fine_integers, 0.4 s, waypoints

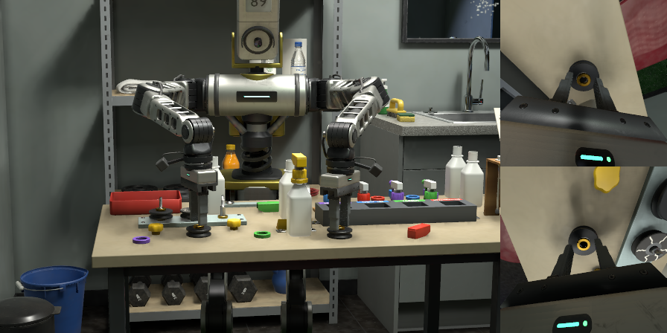R 590 -135 41, 0 0 -100, -90 -44 0, 40. L 600 198 33, 0 0 -100, 83 -56 0, 40. Base. Camera 2453 14 464, -99 -1 -16, -1 100 0
58951,-13513,4119,-26664,16551,7,4048,59962,19796,3277,27701,14763,-18,3972,0,0,0

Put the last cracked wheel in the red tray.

58758,-13563,9113,-26661,16557,28,7848,59930,19784,3290,27701,14763,-17,3972,2,-1,-2
